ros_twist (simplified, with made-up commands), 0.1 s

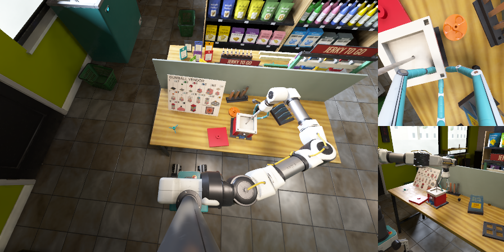R 529 -492 140, -2 1 -100, 60 -80 -2, 30, tips 0 -22 199, 18 10 199, -18 11 199. Base. Camera 58 -10 1126, 36 2 -93, 3 -100 -1

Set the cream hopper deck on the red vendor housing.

twist: {linear: {x: 0.000, y: 0.000, z: 0.000}, angular: {x: 0.00, y: 0.00, z: 0.00}}
gripper: {position: 0.037}
thumb: {thumb_x: 0.000, thumb_y: 0.018, thumb_z: -0.001}
index: {index_x: 0.000, index_y: 0.000, index_z: 0.000}
middle: {middle_x: -0.007, middle_y: -0.003, middle_z: 0.010}
cmd_vel: {linear: {x: 0.000, y: 0.000}, angular: {z: 0.00}}
